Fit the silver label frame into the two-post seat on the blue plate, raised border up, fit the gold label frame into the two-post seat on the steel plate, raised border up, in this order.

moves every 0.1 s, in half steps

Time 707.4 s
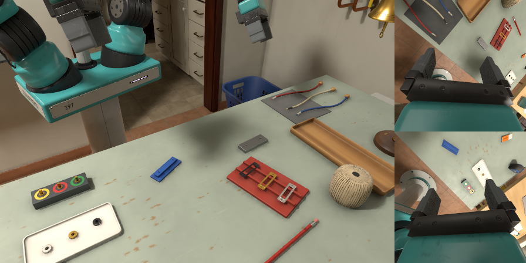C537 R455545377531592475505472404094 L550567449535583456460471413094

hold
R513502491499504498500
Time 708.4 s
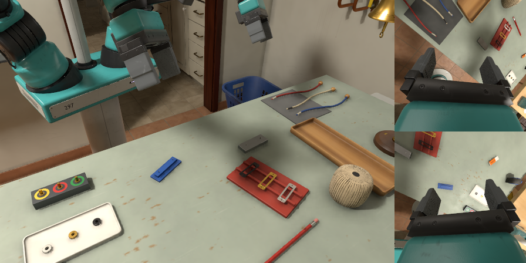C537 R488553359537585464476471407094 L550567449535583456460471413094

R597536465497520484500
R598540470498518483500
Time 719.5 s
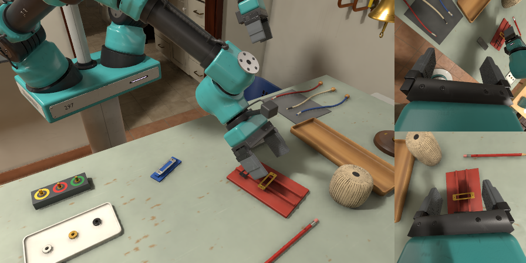C537 R545603357560560448434500425083 L550567449535583456460471413094

R508544493500502500497
R505534496499502498497
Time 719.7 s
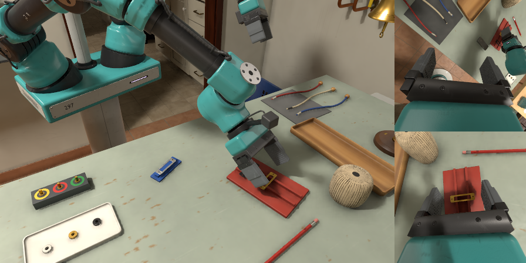C537 R545607356560561448434500425080 L550567449535583456460471413094

R502524499
R500514500500500500497
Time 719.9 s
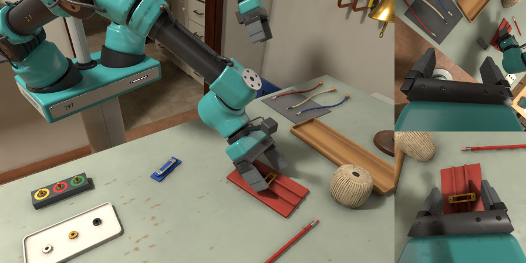C537 R546611356560560447434500425078 L550567449535583456460471413094

hold
R500502500500500500497
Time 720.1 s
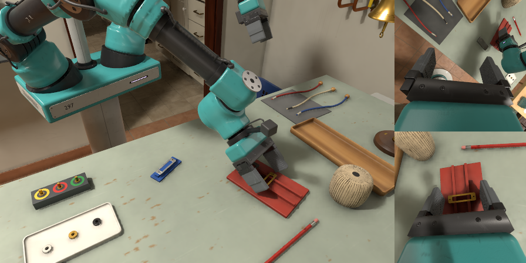C537 R546611356560560447434500425075 L550567449535583456460471413094

hold
hold
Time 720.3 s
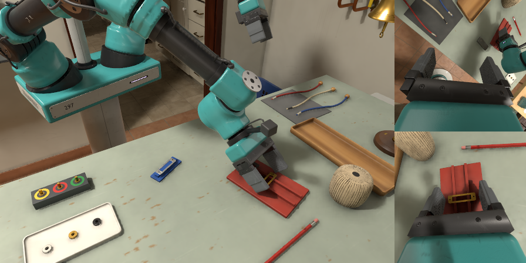C537 R546611356560560447434500425072 L550567449535583456460471413094

R500500500500500500497
hold
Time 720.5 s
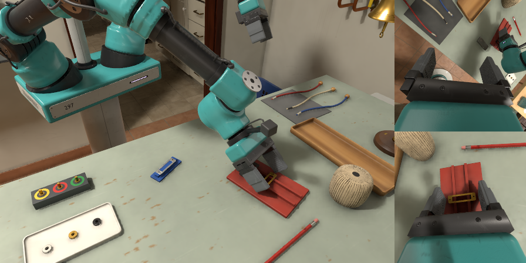C537 R546611356560560447434500425069 L550567449535583456460471413094

R500500500500500500497
hold
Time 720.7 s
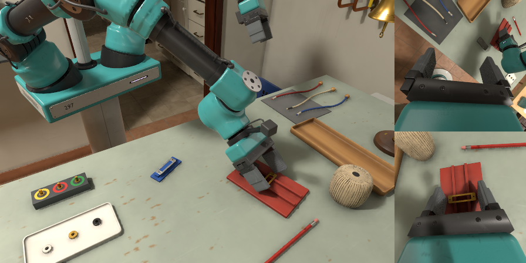C537 R546611356560560447434500425066 L550567449535583456460471413094

R500500500500500500497
hold
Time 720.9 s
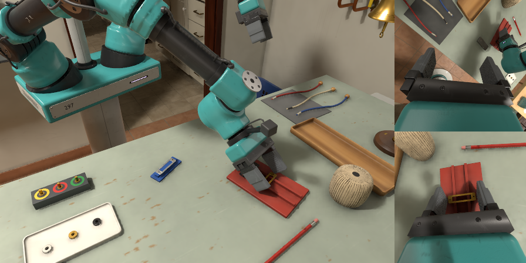C537 R546611356560560447434500425063 L550567449535583456460471413094

R500500500500500500497
hold
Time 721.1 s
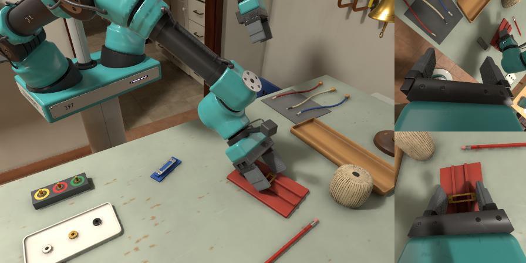C537 R546611356560560447434500425060 L550567449535583456460471413094

R500500500500500500497
hold
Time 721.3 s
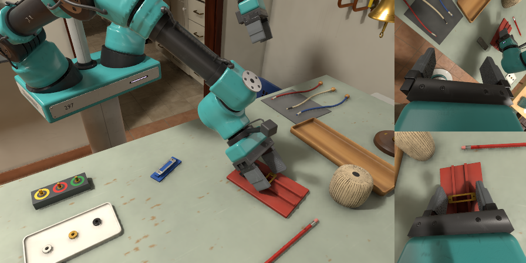C537 R546611356560560447434500425060 L550567449535583456460471413094

R500500500500500500497
R500500500500500500497
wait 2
R500488503
